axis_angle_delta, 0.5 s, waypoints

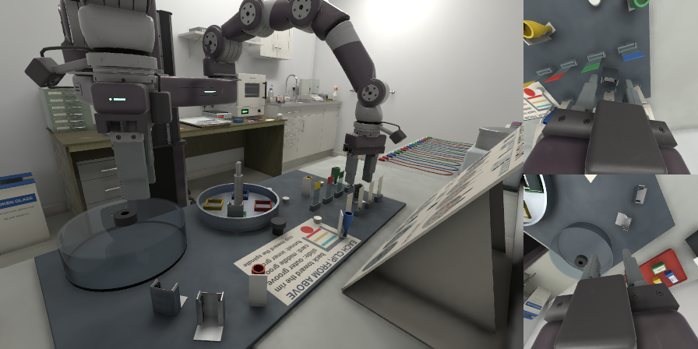R 485 -275 1003, 0 0 -100, 86 -52 0, 43. L 555 270 893, 0 0 -100, 46 89 0, 47. Base. Camera 815 -388 1129, -65 68 -34, 71 70 3

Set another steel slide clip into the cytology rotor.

right position: 0.0 0.0 0.0
left position: -0.1 -0.2 -2.6; rotation: -0.18 -0.65 0.74 0.6
base: 0.0 0.0 0.0
